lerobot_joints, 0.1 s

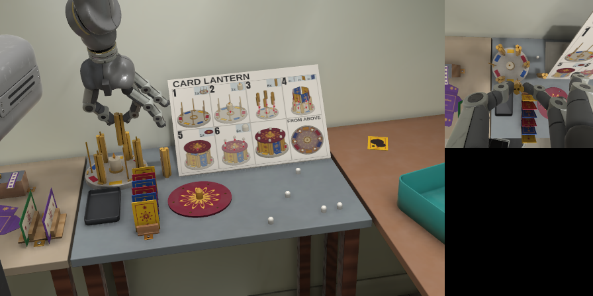R joints 16 53 10 114 8 -7 63, 614 -39 187, 35 6 -94, 19 -98 1, 14, tips 0 -20 175, 30 108 170, 0 17 177, -30 95 175. Torso joints 908. Camera -506 -407 688, 88 11 -46, 9 -99 -6
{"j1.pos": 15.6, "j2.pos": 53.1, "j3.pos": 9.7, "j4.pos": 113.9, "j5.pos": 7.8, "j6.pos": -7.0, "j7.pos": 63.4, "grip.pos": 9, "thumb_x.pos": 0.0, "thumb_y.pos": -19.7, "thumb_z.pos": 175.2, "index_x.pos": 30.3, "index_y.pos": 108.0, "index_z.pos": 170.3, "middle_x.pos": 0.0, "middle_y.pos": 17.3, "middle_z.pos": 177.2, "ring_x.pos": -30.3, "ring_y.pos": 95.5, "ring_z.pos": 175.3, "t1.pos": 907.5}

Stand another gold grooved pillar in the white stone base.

{"j1.pos": 17.3, "j2.pos": 53.9, "j3.pos": 11.2, "j4.pos": 113.0, "j5.pos": 6.1, "j6.pos": -6.6, "j7.pos": 62.2, "grip.pos": 0, "thumb_x.pos": 0.0, "thumb_y.pos": -8.0, "thumb_z.pos": 170.6, "index_x.pos": 30.3, "index_y.pos": 108.2, "index_z.pos": 170.3, "middle_x.pos": 0.0, "middle_y.pos": -0.7, "middle_z.pos": 169.8, "ring_x.pos": -30.3, "ring_y.pos": 95.1, "ring_z.pos": 175.4, "t1.pos": 907.5}
